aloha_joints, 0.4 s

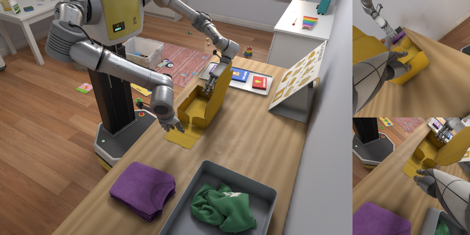R joints 86 56 -104 87 116 -54 -67, 660 -294 890, 8 -37 -93, -21 90 -38, 38, tips 30 105 101, 29 152 109, 5 166 110, -19 154 109. L joints 22 51 -31 107 86 -64 -48, 548 233 807, 2 -12 -99, -15 98 -12, 52, tips 26 -87 117, 36 -149 111, 6 -163 113, -24 -154 108. Torso joints 749. Base. Camera 1130 -756 1633, -48 55 -68, 75 66 0
[0.391, 0.882, -0.543, 1.865, 1.497, -1.112, -0.838, 0.51, 0.026, -0.087, 0.117, 0.036, -0.149, 0.111, 0.006, -0.163, 0.113, -0.024, -0.154, 0.108, 1.509, 0.970, -1.817, 1.523, 2.028, -0.942, -1.164, 0.37, 0.030, 0.105, 0.101, 0.029, 0.152, 0.109, 0.005, 0.166, 0.110, -0.019, 0.154, 0.109, 0.749, 0.000, 0.000, 0.000]

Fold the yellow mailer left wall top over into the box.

[0.442, 0.900, -0.587, 2.058, 1.258, -1.167, -0.378, 0.50, 0.026, -0.088, 0.116, 0.037, -0.152, 0.107, 0.006, -0.163, 0.113, -0.024, -0.154, 0.108, 1.508, 0.969, -1.817, 1.522, 2.028, -0.942, -1.164, 0.37, 0.031, 0.105, 0.101, 0.028, 0.154, 0.105, 0.005, 0.166, 0.110, -0.019, 0.157, 0.104, 0.749, 0.000, 0.000, 0.000]
